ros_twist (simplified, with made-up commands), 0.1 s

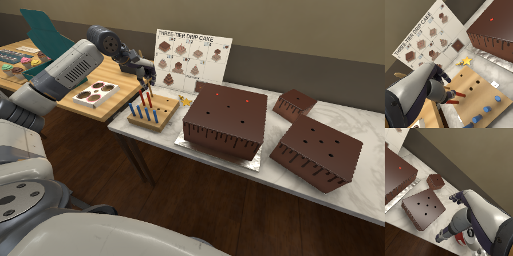R 468 -303 348, 0 0 -100, 100 0 0, 96, tips 15 -12 123, 21 106 124, 4 106 125, -13 107 122, -28 104 102. L 578 405 160, 1 0 -100, -96 27 -1, 12, tips 15 -28 125, 15 -66 126, 7 -44 74, -10 -40 66, -22 -39 59. Base. Camera 123 29 508, 62 24 -74, 36 -93 0

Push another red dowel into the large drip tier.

right_twist: {linear: {x: 0.000, y: 0.000, z: 0.000}, angular: {x: 0.00, y: 0.00, z: 0.00}}
right_gripper: {position: 0.096}
right_thumb: {thumb_x: 0.000, thumb_y: 0.000, thumb_z: 0.000}
right_index: {index_x: 0.000, index_y: 0.000, index_z: 0.000}
right_middle: {middle_x: 0.000, middle_y: 0.000, middle_z: 0.000}
right_ring: {ring_x: 0.000, ring_y: 0.000, ring_z: 0.000}
right_little: {little_x: 0.000, little_y: 0.000, little_z: 0.000}
left_twist: {linear: {x: -0.012, y: 0.035, z: -0.119}, angular: {x: 0.00, y: 0.00, z: 0.00}}
left_gripper: {position: 0.012}
left_thumb: {thumb_x: 0.000, thumb_y: 0.000, thumb_z: 0.000}
left_index: {index_x: 0.000, index_y: 0.000, index_z: 0.000}
left_middle: {middle_x: 0.000, middle_y: 0.000, middle_z: 0.000}
left_ring: {ring_x: 0.000, ring_y: 0.000, ring_z: 0.000}
left_little: {little_x: 0.000, little_y: 0.000, little_z: 0.000}
cmd_vel: {linear: {x: 0.000, y: 0.000}, angular: {z: 0.00}}
